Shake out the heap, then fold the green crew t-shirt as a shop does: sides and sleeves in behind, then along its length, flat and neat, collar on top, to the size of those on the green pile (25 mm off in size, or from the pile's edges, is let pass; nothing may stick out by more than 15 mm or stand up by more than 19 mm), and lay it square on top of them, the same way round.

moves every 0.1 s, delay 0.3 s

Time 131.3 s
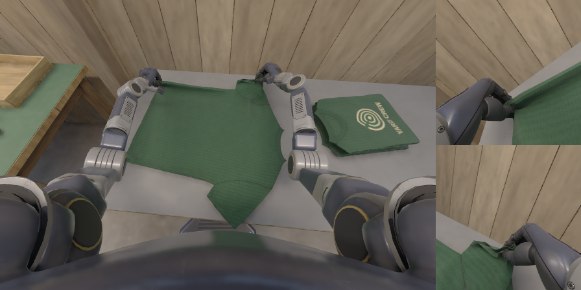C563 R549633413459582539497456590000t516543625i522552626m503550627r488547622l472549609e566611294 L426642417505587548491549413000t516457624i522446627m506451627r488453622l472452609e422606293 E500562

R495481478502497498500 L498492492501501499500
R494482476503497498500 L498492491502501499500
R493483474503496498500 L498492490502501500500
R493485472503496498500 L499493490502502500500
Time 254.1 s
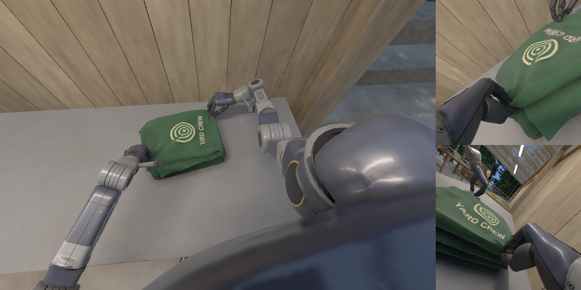C559 R494648391449586495414449491002t516535624i522552626m501551626r487548622l472549609e546605325 L430648326497599513523513404001t514461624i519444625m505446625r488451622l473449609e409618222 E472558

R501500497 L507491491507497502500
R501500496 L508492491507497502500
R501501496 L509495490507497502500
R500501496 L510498490508497503500
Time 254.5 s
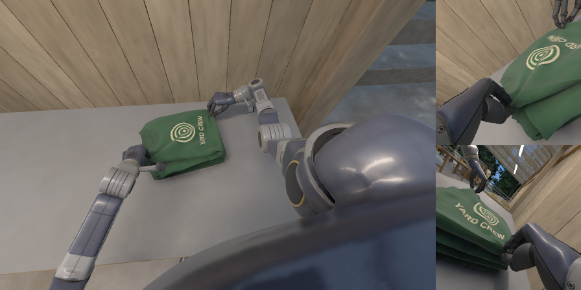C559 R494648391449586495414449491002t516535624i522552626m501551626r487548622l472549609e546605325 L431644324494598521526522406001t514461624i519444625m505446626r488451622l473449609e413620218 E472558

R500500496 L510501490509497503500
R500500496 L510503491508497502500
R500500496 L508505492507497502500
L506506493507498503500
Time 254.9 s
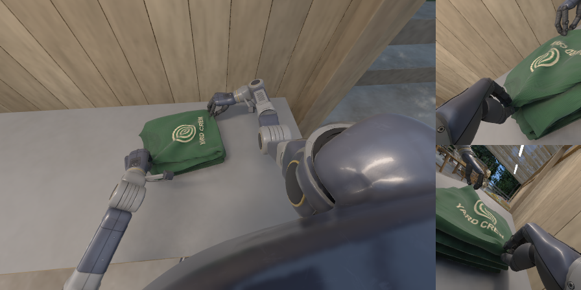C559 R494648390450586495414449491002t516535624i522552626m501551626r487548622l472549609e546606324 L435642321489594533529534411001t514460624i519444625m505446626r488451622l473449609e418622210 E472558

R499501498 L503506495507499503500
L502507497506500502500
L501508497504500501500
L500507497503500501500
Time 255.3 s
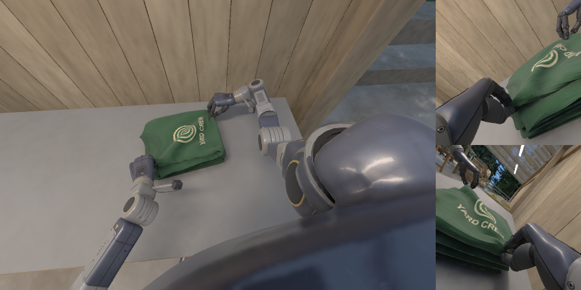C559 R494648389450586495414449491002t516535624i522552626m501551626r487548622l472549609e546607323 L438644318484589543530545416001t514460624i519444625m505445626r488451622l473449609e417620205 E472558

R500501498 L500506498502500501500e493497501
L500504499502500500500i501520491e492496503
L500502499e495498502
hold
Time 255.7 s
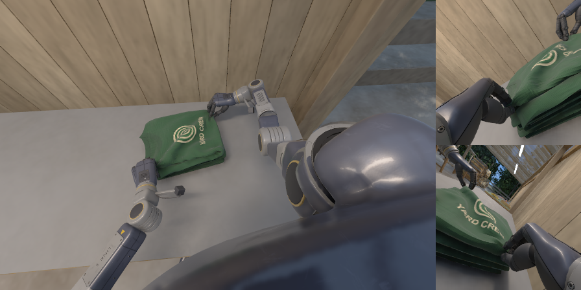C559 R494648389450586495414449491002t516535624i522552626m501551626r487548622l472549609e546607323 L438647318483586548529551419001t514460624i519444625m505445626r488451622l473449609e415619203 E472558

hold
hold
hold
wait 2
L499499499
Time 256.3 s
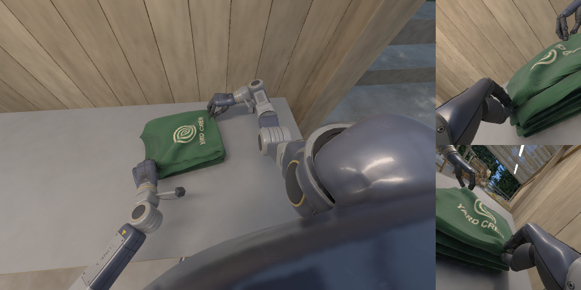C559 R494648389450586495414449491002t516535624i522552626m501551626r487548622l472549609e546607323 L438648318483585549529552420001t514460624i518444625m505445626r488451622l473449609e413618204 E472558

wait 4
R501500499t504535483i497478489m503490494r500501500l500502500
R502499499t502519493i499493496m502500497r500508501l499507501
R503498499t500498499i499510500m501512499r499516500l499517500
R503497499t499490500i499515500m501512499r500517500l500520500
R503497500t499486501i499516499m502514500r501512499l501513499
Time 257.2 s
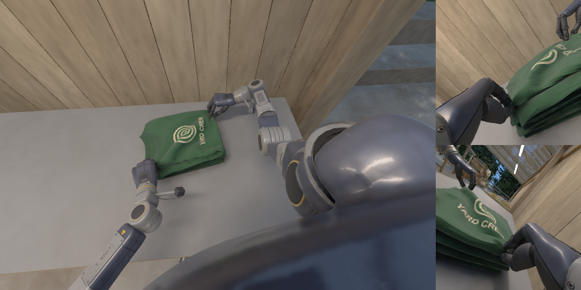C559 R494648389450586495414449491002t516535624i522552626m502551626r487548622l472550609e546607323 L438647318483585549529552420001t514460624i518444625m505445626r488451622l473449609e413618204 E472558

R503497500t499490501i500509499r501507500l501506499
R502496500t500497500i500502499m501504500
R502496500i500498500
R503497500
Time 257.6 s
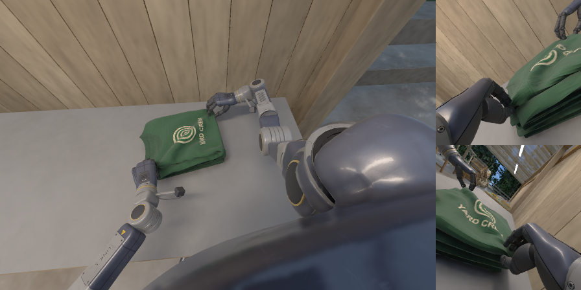C559 R495648389450586495414450491023t515528624i521567626m503565625r487566622l472569610e546606323 L438647318483585549529552420001t514460624i518444625m505445626r488451622l473449609e413618204 E472558

R503497499m500499500
hold
R500499499
L500500498
